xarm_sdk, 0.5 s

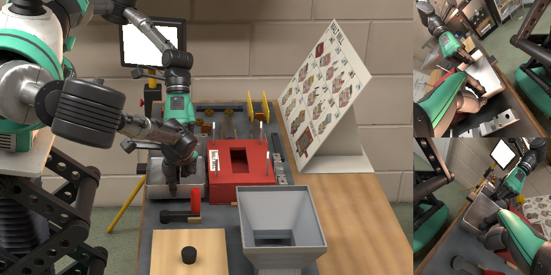R 355 -94 51, 1 0 -100, 0 100 0, 0, tips 16 43 123, 24 54 125, 8 54 125, -10 42 56, -22 42 51. L 351 91 54, 0 1 -100, -1 100 1, 0, tips 14 -43 123, 21 -55 125, 6 -55 125, -10 -43 56, -22 -42 51. Base. Camera 385 -1299 858, 3 87 -49, 100 -4 0
right.set_servo_cartesian([354.7, -94.3, 50.8, 179.9, 0.3, 179.9])
right.set_gripper_position(0)
right.move_thumb(15.6, 42.6, 123.4)
right.move_index(23.8, 54.2, 125.2)
right.move_middle(7.6, 54.2, 125.1)
right.move_ring(-9.6, 42.1, 56.2)
right.move_little(-22.0, 41.9, 50.7)
left.set_servo_cartesian([351.4, 90.8, 54.2, 179.6, -0.1, -179.6])
left.set_gripper_position(0)
left.move_thumb(14.1, -42.8, 123.2)
left.move_index(21.2, -54.7, 124.9)
left.move_middle(5.5, -54.6, 125.2)
left.move_ring(-9.7, -42.6, 55.8)
left.move_little(-22.0, -41.9, 50.6)
base.move(0.0, 0.0, 0.0)

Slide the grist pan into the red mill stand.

right.set_servo_cartesian([356.9, -94.2, 43.2, 180.0, 0.3, 179.9])
right.move_thumb(20.3, 75.9, 104.0)
right.move_index(19.2, 35.1, 115.7)
right.move_middle(4.2, 36.2, 114.5)
right.move_ring(-9.8, 41.5, 56.5)
right.move_little(-21.7, 41.9, 50.5)
left.set_servo_cartesian([353.1, 91.0, 46.8, 179.8, -0.2, -179.2])
left.set_gripper_position(5)
left.move_thumb(19.4, -75.8, 104.3)
left.move_index(19.8, -38.7, 117.8)
left.move_middle(4.8, -35.6, 114.0)
left.move_ring(-10.6, -42.4, 55.9)
left.move_little(-21.7, -41.9, 50.6)
